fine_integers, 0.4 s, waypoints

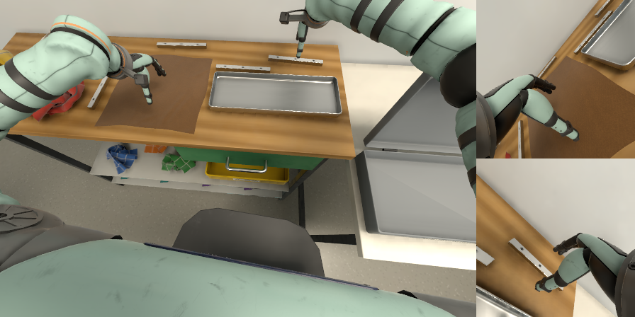R 696 -70 923, -1 0 -100, 100 0 -1, 67, tips 13 0 105, 17 78 107, 3 81 105. L 471 304 930, 0 0 -100, -100 0 0, 81, tips 13 10 103, 18 -89 104, 3 -89 105. Base. Head 10 58. Camera 142 13 1310, 38 9 -92, 17 -99 -3
69569,-7048,92335,-22166,-22246,94,6729,1294,-32,10493,1748,7828,10726,349,8086,10540,47148,30411,93007,22201,-22189,-10,8060,1267,1026,10333,1784,-8897,10428,343,-8946,10527,0,0,0,1694,10114

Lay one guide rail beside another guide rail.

70901,-7066,90470,-22185,-22264,68,6027,1300,627,10464,1744,8729,10540,354,7125,10538,47149,30394,93009,22201,-22201,-10,8060,1267,1026,10333,1784,-8897,10428,343,-8946,10526,0,0,0,1695,10114
